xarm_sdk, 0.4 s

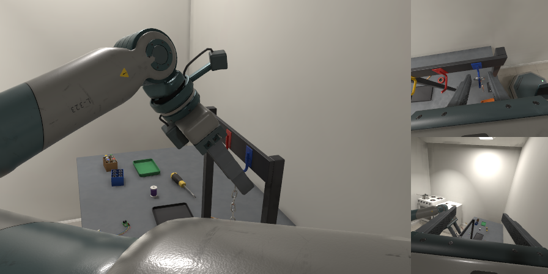R 475 124 1634, 57 82 -7, 82 -57 0, 128. L 551 437 1267, 39 -47 -79, -77 -63 0, 46. Camera 18 326 1551, 89 29 -36, 32 -95 4
right.set_servo_cartesian([474.5, 123.5, 1634.3, -179.0, -85.8, 54.2])
right.set_gripper_position(850)
left.set_servo_cartesian([550.8, 437.3, 1267.4, 179.9, -37.5, -50.5])
left.set_gripper_position(307)

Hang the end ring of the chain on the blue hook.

right.set_servo_cartesian([474.4, 123.5, 1634.3, -179.3, -85.9, 54.5])
left.set_servo_cartesian([539.9, 450.7, 1289.9, 179.8, -37.5, -50.5])
left.set_gripper_position(414)
